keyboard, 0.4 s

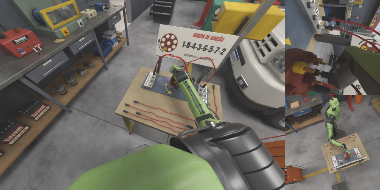R 293 535 595, 65 52 56, -65 0 76, 1, tips 13 37 123, 16 61 125, 7 45 63, -10 43 56. Base. Head -18 56. Camera 698, 0 83 56, 100 0 0

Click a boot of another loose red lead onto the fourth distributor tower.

> a2 r8 w2 e1 z5 thumb -4 -23 8 index -3 26 10
